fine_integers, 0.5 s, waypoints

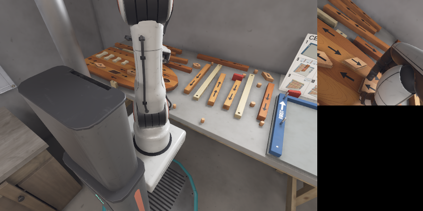R 442 234 918, 0 0 -100, 100 -1 0, 18, tips 22 37 176, 22 90 178, 9 64 89, -15 61 79, -31 59 72. Base. Camera -258 -247 1409, 60 40 -69, 55 -84 -1
44223,23373,91812,22311,22075,39,1833,2165,3741,17617,2198,9013,17819,890,6395,8877,-1473,6073,7949,-3110,5921,7239,0,0,0

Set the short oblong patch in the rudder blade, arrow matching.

44256,23345,92126,22436,21989,58,2599,2151,3172,17637,2126,9793,17836,888,6295,9077,-1473,5974,8149,-3110,5821,7439,-6,15,5
